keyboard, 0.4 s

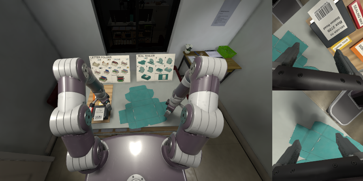R 257 706 337, -1 100 -1, -60 -1 -80, 94. L -242 702 384, -1 100 0, -72 0 70, 94. Base. Camera 864, 0 80 61, 100 0 0

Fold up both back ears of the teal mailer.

R> d37 f43 w9 q14 L> d70 f33 w36 e14
